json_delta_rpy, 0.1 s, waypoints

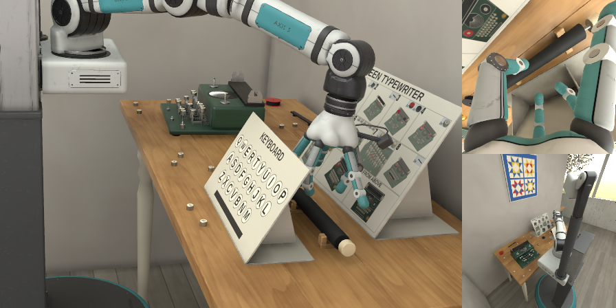R 479 -595 95, -12 0 -99, -99 0 12, 64, tips 0 -41 146, 111 -36 131, 24 32 146, -23 32 146, -110 -36 132. Base. Camera -56 -1742 580, 27 90 -33, 96 -27 7

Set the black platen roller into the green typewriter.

{"arm": {"position": {"x": -1.1, "y": 4.4, "z": -29.1}, "rotation": {"roll": -0.3, "pitch": -0.2, "yaw": 0.3}, "grip": 0.43, "thumb": {"thumb_x": 0.0, "thumb_y": -1.3, "thumb_z": 0.4}, "index": {"index_x": 2.5, "index_y": -0.5, "index_z": -2.5}, "middle": {"middle_x": 1.6, "middle_y": 2.0, "middle_z": 0.4}, "ring": {"ring_x": -1.3, "ring_y": 2.0, "ring_z": 0.4}, "little": {"little_x": -4.0, "little_y": -1.0, "little_z": -4.0}}, "base": {"forward": 0.3, "left": 0.1, "turn_left": 0.0}}
